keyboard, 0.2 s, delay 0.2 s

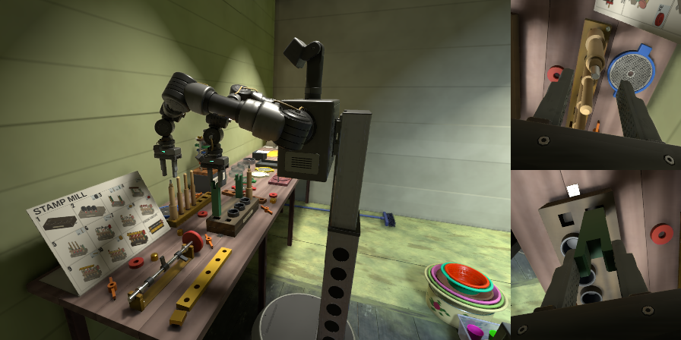R -169 366 998, 0 100 0, -94 -1 35, 33. L -379 339 1046, 0 100 0, -94 0 35, 45. Base. Camera 591, 0 29 96, 100 -1 0

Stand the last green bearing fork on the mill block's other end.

R> f13 x12 L> f21
